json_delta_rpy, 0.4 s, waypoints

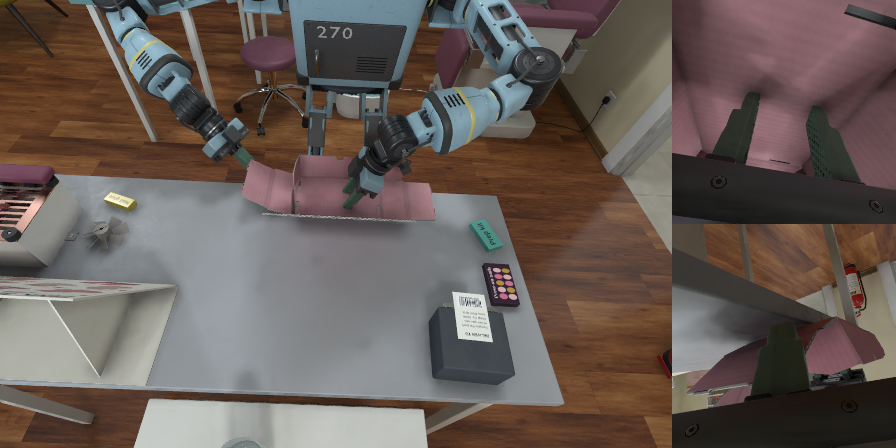R 418 -238 53, 33 70 -64, -91 42 0, 0. L 484 1 38, 1 -43 -90, 100 3 0, 40. Base. Camera 1061 -42 693, -60 2 -80, -3 100 4

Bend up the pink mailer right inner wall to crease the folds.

{"right": {"position": {"x": 4.2, "y": 30.1, "z": 40.0}, "rotation": {"roll": -5.7, "pitch": 2.6, "yaw": 5.1}}, "left": {"position": {"x": -0.6, "y": -1.9, "z": -9.7}, "rotation": {"roll": 0.2, "pitch": 0.2, "yaw": -0.1}}, "base": {"forward": -0.2, "left": 0.0, "turn_left": 0.0}}
